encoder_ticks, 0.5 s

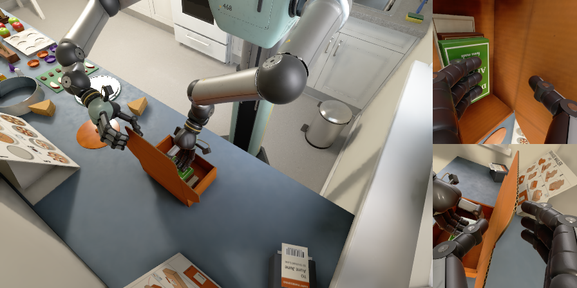R joints 65 44 -74 80 -40 38 111, 620 -60 1115, 5 94 -35, 92 9 39, 45, tips 0 -32 145, 23 30 146, 0 30 147, -23 30 147. L joints 88 10 -126 105 -53 -55 -1, 561 32 954, 70 -4 -71, 71 -3 70, 64, tips 0 43 145, 23 -39 146, 0 -39 146, -23 -40 146. Torso joints 878. Base. Camera 818 382 1672, -48 -32 -81, -59 81 3
2784,2546,1205,2958,1596,2484,3313,45,0,-32,145,23,30,146,0,30,147,-23,30,147,3051,2162,609,3242,1441,1418,2034,64,0,43,145,23,-39,146,0,-39,146,-23,-40,146,878,0,0,2048

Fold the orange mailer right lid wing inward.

2637,2605,1200,3106,1942,2340,2934,45,0,-32,145,23,31,146,0,30,147,-23,31,147,3043,2160,597,3230,1468,1418,2015,69,0,43,145,23,-44,147,0,-44,147,-23,-43,147,878,0,0,2048
